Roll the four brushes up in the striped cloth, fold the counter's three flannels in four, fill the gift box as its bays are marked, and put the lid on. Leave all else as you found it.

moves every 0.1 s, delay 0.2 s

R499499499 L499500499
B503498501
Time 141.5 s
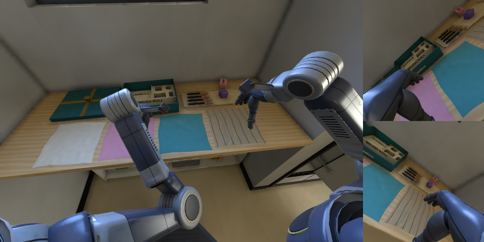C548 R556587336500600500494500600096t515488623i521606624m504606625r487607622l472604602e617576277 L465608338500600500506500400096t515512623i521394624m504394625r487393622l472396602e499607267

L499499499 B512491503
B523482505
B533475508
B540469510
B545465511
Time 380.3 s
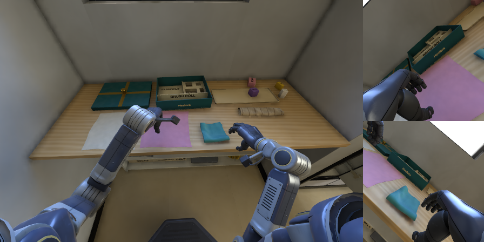C548 R559626333491593536475463589059t515510624i521584626m504584625r488585621l473587609e546636238 L474621349501599514499514401044t515483624i521424626m504424626r487424622l472422609e426623275

B500508500
hold
hold
hold
hold
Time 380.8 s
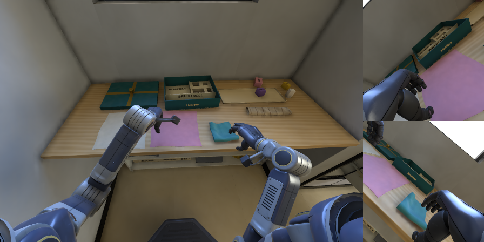C548 R559626333491593536476463589059t515510624i521584626m504584625r487585621l473587609e547636238 L474621349500599514499514401044t515483624i521424626m504424626r487424622l472422609e427623275

hold
hold
hold
hold
hold
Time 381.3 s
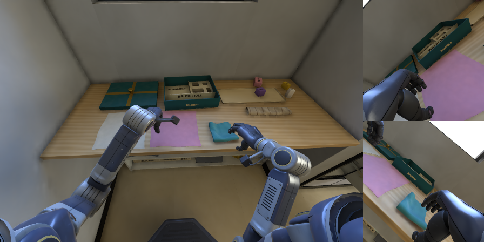C548 R558626333491593536475463589059t515510624i521584626m504584625r487585621l473587609e547636238 L474621349500599514499514401044t515483624i521424626m504424626r487424622l472422609e427623275

hold
hold
Re505500498
hold
hold
hold
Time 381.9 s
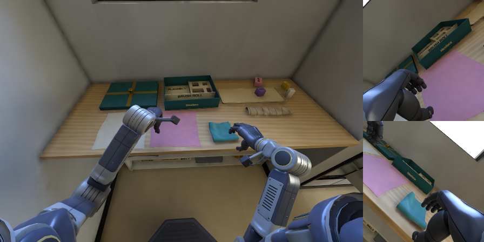C548 R558626333490593536475463589059t515510624i521584626m504584625r488585621l473587609e548636238 L474621349500599514499514401044t515483624i521424626m504424626r487424622l472422609e427623275

hold
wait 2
R494500499501500500500t500496500i500503500m500504500r500504500l500501501e501500495 L498501497502500500500t500507500i500493500m500493500r500493500l500493500
R488501500e497499491 L497503494504501500500t500515500i500485500m500485500r500486500l500485499
R479502500502501500500e492498487 L496505491505501500500t500515500i500485500m500485500r500485500l500486498
R476502500503502501500l500502499 L495505490506501500500
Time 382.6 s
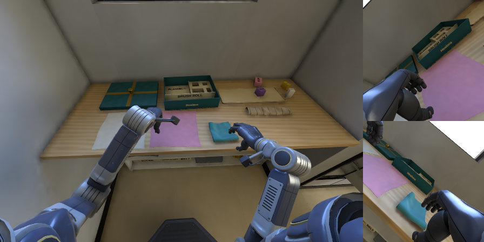C548 R557626333490593537476462589063t515508624i521586626m504586625r487587621l472588609e547636236 L473621348500599516499516401051t515486624i521420626m504420626r487420622l472418609e427624272

R474503501503501501500 L494506489507501499500l501498499
R472503502503501501500 L493507488508502499500l500497499
R471504502503501501500 L493508487508502500500
R471504501503501500500 L494508487508501500500
R471504501503501500500 L494508487508501500500
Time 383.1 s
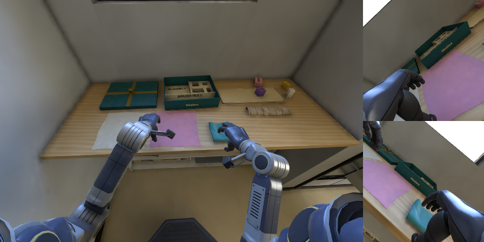C548 R543628335490590541478457588066t515506624i521587626m504588625r487589621l473587610e542634227 L470625343502596528496528404076t515499624i521408626m504408626r487408622l473407608e431633253

R471503502503501501500 L494508488508502500500
R472503502503502501500 L494508488509502500500
R472504501504502501500 L494508488509501499500
R475509499505501502500 L496512488509501499500
R479514497507501502500 L496517487511501500500
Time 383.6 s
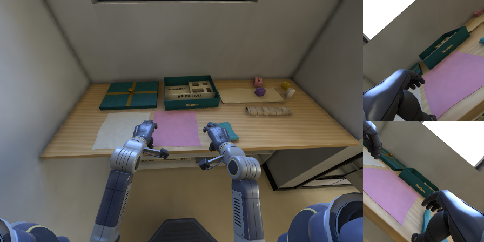C548 R527630336491588547481453586067t515506624i521587626m504588625r487589621l473587610e539632221 L467629338503590543494544410076t515499624i521408626m504408626r487407622l472406607e456635224

R486519494509500502500 L497523486512501500500
R494524491511500502500 L499526487512500499500
R500525493509500502500 L499525492510499499500
R502522497506500501500 L498523497506499500500
R502517502504501500500 L499518501
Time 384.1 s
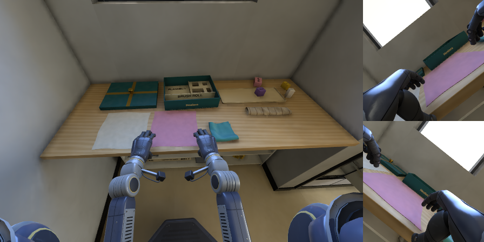C548 R519640334487579560484439578067t515506624i521587626m504588625r487589621l473587610e539626207 L466640332506579561494561421076t515499624i521408626m504408626r487407622l472406607e464626203

R501513504 L499512504501500500500
R500507502500500500500 L499506503
hold
hold
hold
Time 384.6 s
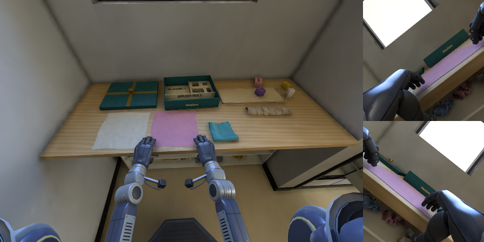C548 R519647335487576563485435575067t515506624i521587626m504588625r487589621l473587610e543626207 L465648333505576564494564424076t515499624i521408626m504408626r487407622l472406607e460627203

L501500499
hold
R500501500 L500501499
R500503500 L500503499
R500504500 L501504499500501501500
R500503499 L500503499
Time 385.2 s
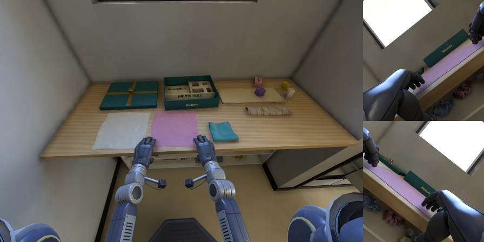C548 R519647335487577563485436575067t515506624i521587626m504588625r487589621l473587610e543627207 L465648333505577564494564424076t515499624i521408626m504408626r487407622l472406607e460627203

Rt500502500m500499500r500494500l499498499 L500502499500500500500t500497501r500505500l500505502
R500500498t501508500i500497500m500498500 L501500498t500492500i500503500m500502499
R500499498499500500500t500504500m500495500r500496500l500499499 L501499497t500495500i500504500m500505500l500504501
R500498497t500502500 L501499497i500504500l500501500
Rt500501500i500496500m500495500r500498500l500499500 L500498497t500498500i500504500m500505500r500503500l500502500
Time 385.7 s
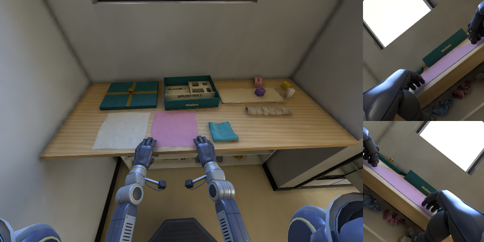C548 R519648335487576563485435575065t515508624i521588626m504588625r487584621l473585610e543627207 L465649333505576564493564424074t515496625i521408626m504407625r487411622l472409609e459627203

R499499497i500496500m500496500 L500498497i500505500m500505500
R500498497t500504500i500496500m500495500r500496500l500496500 L501498497t500496500i500505500m500505500r500505500l499500499
R500498497i500496500m500495500 L501498497i500505500m500505500l499498499
Rt500504500i500495500m500495500r500496500l500496500 L500498497t500496500i500505500m500505500r500505500
R500499498t500503500i500495500m500495500 L500498497t500496500i500505500m500505500l499494498
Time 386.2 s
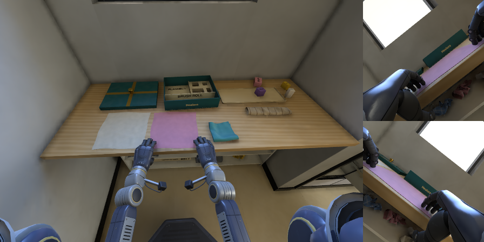C548 R519647334487577563485436575054t515513624i521582626m504582626r488580621l473582609e542626206 L466648331505577564493564424062t515490625i521414625m504414625r487416622l473417611e459626201

R500498497t500505500i500497500m500498500r500496500l500496500 L501498497t500496500i500505500m500505500r500505500l499492498
R500498497t500502500i500497500m500496500 L501498498t500496500i500505500m500505500
R500498498t500504500i500494500m500494500r500496500l500496500 L500498498t500496500i500505500m500505500r500505500
R500498498t500503500 L500498497t500496500i500505500m500505500
R499498497t500504500i500494500m500494500r500496500l500496500 L501498497t500496500i500505500m500505500r500505500
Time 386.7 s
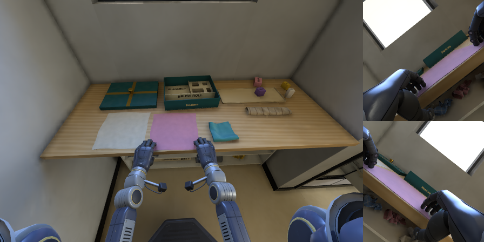C548 R519647333487577563485436575045t515518624i521578626m504578626r488576621l473577609e542625205 L466647330505577564493564424050t515485625i521420626m504420626r487422622l472410609e460626200

R499499497t500501500i500498500m500498500r500496500l500496500 L501498497t500496500i500505500m500506500
R500499497t500506499i500495499m500497499r500494500l500494500 L501498497t500496500i500506500m500506500r500505500
R500499498t500503500m500495500r500497500l500497500 L500498497t500496500i500506500m500506500
R500498498t500504500i500494500m500494500r500496500l500497500 L500498497t500496500i500506500m500506500r500505500
R500498497t500503500m500495500r500498500l500498500 L501498497t500496500i500505500m500506500
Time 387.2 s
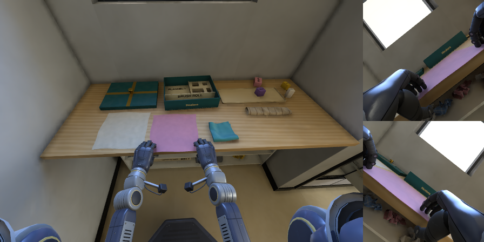C548 R519646331487577563485436575034t515523624i521571626m504572625r488569621l472571609e542624204 L466646328505577564493564424037t515479625i521427626m504427626r487429622l472409609e460625199

R500498497t500504500i500495500m500493499r500496500l500496500 L501498497t499496500i500506500m500507500r500505500
R500499498t500504500 L500499497t499496500i500505500m500506499
R500499498t500504500i500494499m500494499r500496500l500496500 L500499497t500496500i500506500m500507499r500505500
R500499497t499504500i500496500 L501499497t500495500
R500499497t499504500i500495500m501494500r500496500l500496500 L501499498t500496500i500506499m500506499r500504500
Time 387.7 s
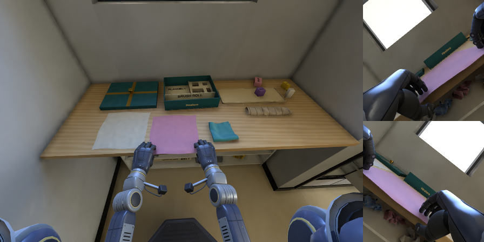C548 R519645331487577563485436575022t516528624i521565625m503566626r488564621l472566609e542623203 L466645327505576564493564424025t515473625i521434626m504433626r487435622l472409609e461624197

R500498498t500504500 L501499498t500496500
R500498499t500504500i500495500m500494500r500496500l500496500 L500498498t500496500i500505500m500506500r500504500
R500498498t500502500i500498500m500498499r500495500l500495500 L500498498t500496500i500504500
R500498498t501510497i500494498m500495498r500494500l500494500 L500498498t500496500i500506500m501506500r500506500
R500497498t502517494i499490496m500493497r500494500l500494500 L501498498t500496500i500507499m501507499r500506499
